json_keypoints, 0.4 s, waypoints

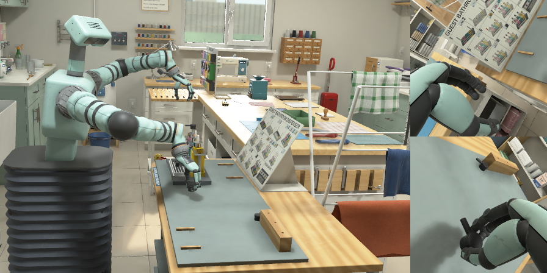R 466 -354 59, 0 0 -100, 51 -86 0, 17, tips 13 24 104, 21 53 105, 5 53 105. L 499 257 273, 0 0 -100, -94 34 0, 39, tips 13 -13 104, 20 -65 105, 5 -65 105. Base. Camera 237 -1920 631, 16 96 -24, 99 -16 5
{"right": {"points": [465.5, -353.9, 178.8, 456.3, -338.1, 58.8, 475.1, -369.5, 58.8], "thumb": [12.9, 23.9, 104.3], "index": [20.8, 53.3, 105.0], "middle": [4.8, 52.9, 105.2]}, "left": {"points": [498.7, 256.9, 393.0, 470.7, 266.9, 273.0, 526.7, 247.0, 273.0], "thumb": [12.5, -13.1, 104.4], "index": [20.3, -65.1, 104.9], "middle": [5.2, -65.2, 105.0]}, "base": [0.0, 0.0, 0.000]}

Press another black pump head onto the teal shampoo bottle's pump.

{"right": {"points": [464.4, -354.2, 179.4, 459.2, -344.7, 59.4, 470.4, -363.3, 59.4], "thumb": [14.6, 41.8, 98.3], "index": [18.9, 45.2, 102.5], "middle": [4.4, 44.4, 102.1]}, "left": {"points": [497.3, 256.8, 393.9, 469.2, 267.0, 273.9, 525.7, 246.9, 273.9], "thumb": [12.7, -13.2, 104.4], "index": [20.3, -65.2, 104.9], "middle": [5.2, -65.3, 104.9]}, "base": [20.7, -41.8, 0.002]}
